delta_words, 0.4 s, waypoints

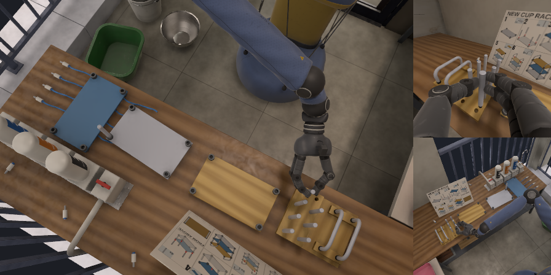R 319 964 117, 0 45 -89, -100 1 0, 6, tips 0 -16 175, 15 13 177, -15 14 177. Base. Camera 1112, 0 96 28, 100 0 0

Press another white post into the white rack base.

R left 147 up 10 away 23 tipaway 14 cw 7 tipright 1 close 6t500529485i500477488m500475488 B500500500
